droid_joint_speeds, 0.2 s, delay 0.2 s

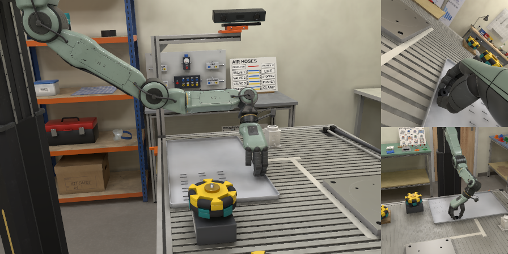R joints -16 47 42 -37 -93 96, 759 60 27, 0 0 -100, 15 -99 0, 17, tips 20 37 148, 31 73 150, 9 74 150, -13 49 77. Torso joints 731. Base. Camera 687 -980 517, -15 94 -30, 99 14 -4

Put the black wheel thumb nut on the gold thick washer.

[0.01, -0.14, 0.60, -0.03, -0.25, -0.43, 0.98, 0.000, 0.000, 0.000, 0.000, 0.000, 0.000, 0.000, 0.000, 0.000, 0.000, 0.005, -0.013, 0.000, 0.000, 0.000, 0.00]
